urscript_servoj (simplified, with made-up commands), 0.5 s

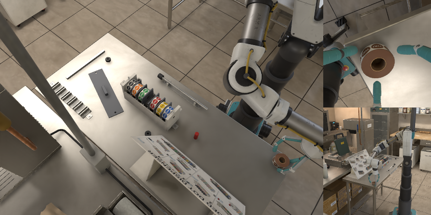R joints 61 -6 -98 79 -125 93 -29, 354 151 22, 12 -21 -97, 46 -85 24, 77, tips 0 -45 199, 39 23 199, -39 23 200. Torso joints 537. Base. Camera 855 -137 998, -43 -22 -88, -48 87 1
servoj([1.0658, -0.0967, -1.7178, 1.3811, -2.1769, 1.6153, -0.4999])
rq_move(142)
set_thumb([0.000, -0.045, 0.199])
set_index([0.039, 0.023, 0.199])
set_middle([-0.039, 0.023, 0.200])
set_torso([0.537])
set_base([0.000, 0.000, 0.0000])

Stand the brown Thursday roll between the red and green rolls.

servoj([1.0643, -0.0948, -1.7199, 1.3820, -2.1799, 1.6114, -0.4997])
rq_move(175)
set_thumb([0.000, -0.033, 0.199])
set_index([0.029, 0.017, 0.199])
set_middle([-0.028, 0.016, 0.200])
set_base([0.000, 0.000, -0.0002])
